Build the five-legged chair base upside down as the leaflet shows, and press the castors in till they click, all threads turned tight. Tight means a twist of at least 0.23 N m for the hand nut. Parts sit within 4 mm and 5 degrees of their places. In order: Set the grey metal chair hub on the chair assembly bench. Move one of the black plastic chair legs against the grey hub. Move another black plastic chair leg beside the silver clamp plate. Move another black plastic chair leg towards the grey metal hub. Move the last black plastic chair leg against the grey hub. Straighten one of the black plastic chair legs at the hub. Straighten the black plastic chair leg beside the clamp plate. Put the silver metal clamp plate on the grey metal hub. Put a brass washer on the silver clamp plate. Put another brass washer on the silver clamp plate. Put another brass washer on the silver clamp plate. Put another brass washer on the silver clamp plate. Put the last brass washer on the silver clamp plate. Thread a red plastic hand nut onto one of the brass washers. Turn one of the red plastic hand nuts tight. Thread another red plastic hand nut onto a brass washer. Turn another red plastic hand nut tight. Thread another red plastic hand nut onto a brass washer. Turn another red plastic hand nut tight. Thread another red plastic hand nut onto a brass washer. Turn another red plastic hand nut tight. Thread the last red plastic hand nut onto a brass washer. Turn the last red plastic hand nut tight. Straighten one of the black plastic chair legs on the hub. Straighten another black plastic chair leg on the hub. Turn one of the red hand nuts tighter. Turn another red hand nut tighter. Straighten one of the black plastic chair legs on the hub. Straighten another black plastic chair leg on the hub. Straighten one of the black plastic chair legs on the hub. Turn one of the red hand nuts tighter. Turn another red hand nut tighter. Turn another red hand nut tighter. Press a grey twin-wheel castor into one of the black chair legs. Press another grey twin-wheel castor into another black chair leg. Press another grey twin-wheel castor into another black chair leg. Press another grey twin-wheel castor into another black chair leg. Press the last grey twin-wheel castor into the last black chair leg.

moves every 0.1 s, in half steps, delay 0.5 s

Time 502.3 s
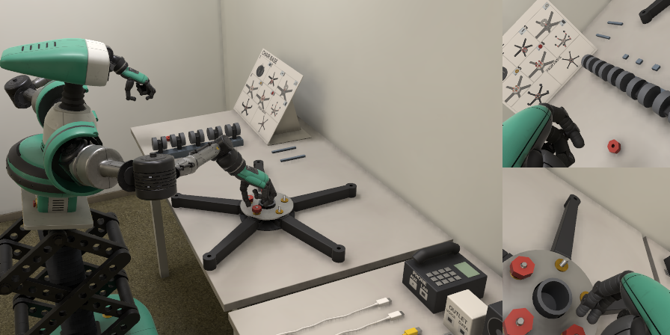C528 R500724610499600499598501519035t515522625i524571626m506571625r490540566l478538559e442656532 L390697761501600500401501489021t517478607i517428608m507456575r491460566l478461560e291672730

R503502497501418502500
R502502499501412502500
R500502500501404502500
R500504500501394502500e554504565
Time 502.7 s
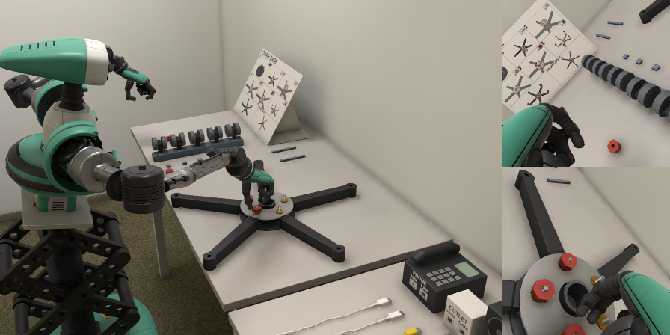C528 R500723610500600498566501575035t515522625i524571626m506572625r490540566l478538559e436660525 L390697761501600500401501489021t517478607i517428608m507456575r491460566l478461560e291672730

R500506500499386503500
R501504502499382503500
R499504503499382503500e555506610
R498506501499380503500
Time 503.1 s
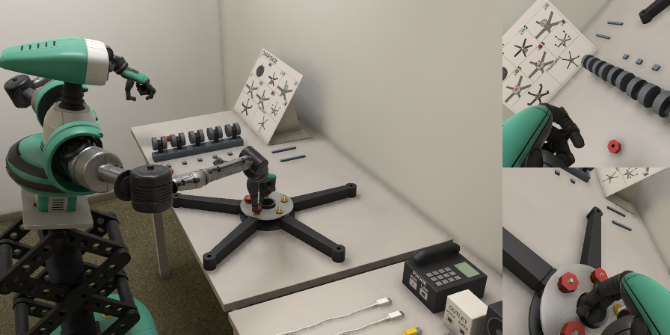C528 R500724610500600499519501598036t515522625i524572626m506571625r490540566l478538559e440661528 L390697761501600500401501489021t517478607i517428608m507456575r491460566l478461560e291672730

R500506500498380501500
R500508500498380501500e521500597
R500508500497384499500e514492580
R500504500496420500500
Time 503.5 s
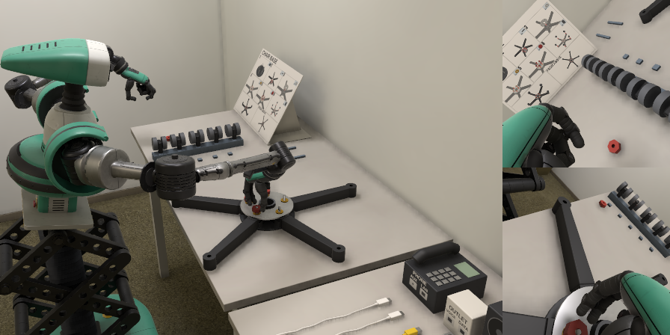C528 R500724610501600499442501582036t515522625i524572626m506572625r490540566l478538559e452663544 L390697761500600501401501489021t517478607i517428608m507456575r491460566l478461560e291672730

R499502498496466500500
hold
hold
R501500502498502501500t500503500i500497500m500499501
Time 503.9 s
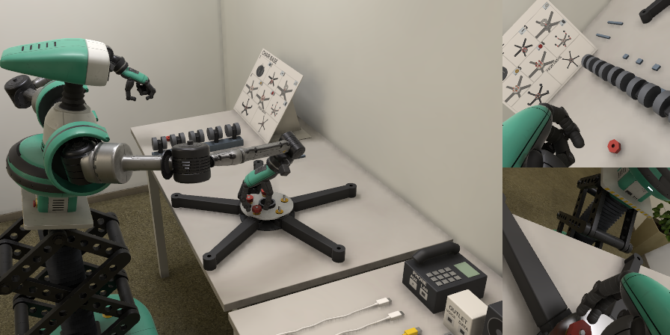C528 R500726610500600501400500508036t515522625i524572626m506572625r490540566l478538559e459664565 L390697761500600501401501489021t517478607i517428608m507456575r491460566l478461560e291672730

R499502503t500506500i500494500m500494501
R499502503500502500500t500506500i500494500m500490501
R500500500500506500500t500506500i500493500m500494500
R502500499500530500500t500503500i500497500m500498499
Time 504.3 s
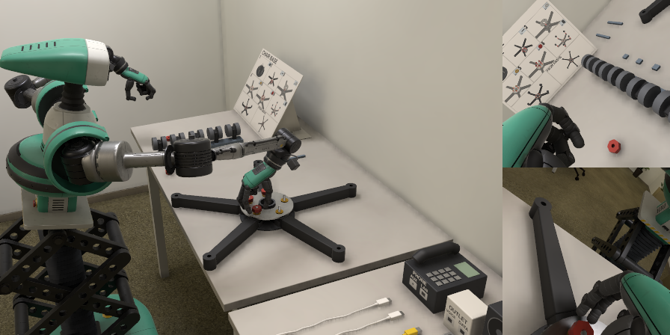C528 R500726610500600500404500473036t515522625i524572626m506572625r490540566l478538559e460664571 L390697761500600500401501489021t517478607i517428608m507456575r491460566l478461560e291672730

R502500499500558500500t501510497i499495498m500494497r500500499
R500500500500588500500t502519493i498490496m499489495r500500497l501501498e493504447
R499498498502608499500t503524491i498487495m499487494l501501497
R500496500502618499500i498487496m499487495r500500497e473494399
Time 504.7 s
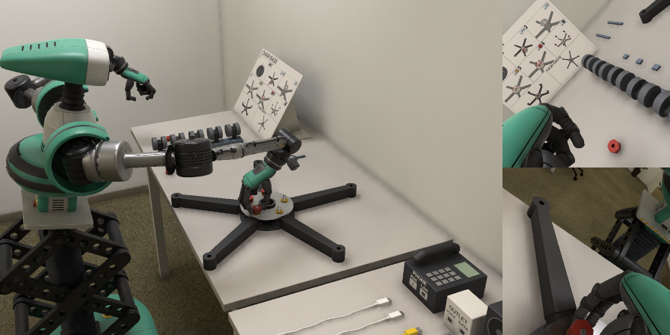C528 R500726610500600499403500474026t515526625i524567626m506567626r490540566l478538559e460664572 L390697761500600500401501489021t517478607i517428608m507456575r491460566l478461560e291672730

R500496500502620499500t504523492r500500497l501500498
R500494500502620499500r500500497l501500498e451490390
R500494500504620499500r500500497l500500498
R501494502504618499500e438486406
